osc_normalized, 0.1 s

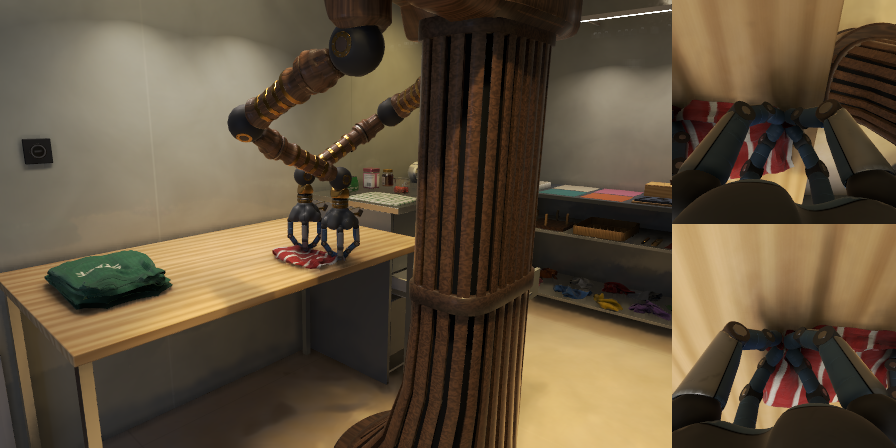R 659 -102 819, 0 0 -100, -72 70 0, 13, tips 0 -18 175, 11 1 172, 1 15 173, -12 0 172. L 475 -105 823, 0 0 -100, -70 -72 0, 6, tips 0 14 173, 12 1 172, 0 -12 173, -15 1 174. Base. Camera -684 1085 1319, 69 -69 -22, -71 -70 0

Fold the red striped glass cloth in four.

[0.001, 0.002, -0.007, 0.000, 0.000, 0.000, 1.00, 0.000, 0.000, 0.000, 0.000, 0.000, 0.000, 0.000, 0.000, 0.000, 0.000, 0.000, 0.000, 0.000, 0.000, 0.000, 0.000, 0.000, 0.000, 1.00, 0.000, 0.000, 0.000, 0.000, 0.000, 0.000, 0.000, 0.000, 0.000, 0.000, 0.000, 0.000, 0.000, 0.000, 0.000]
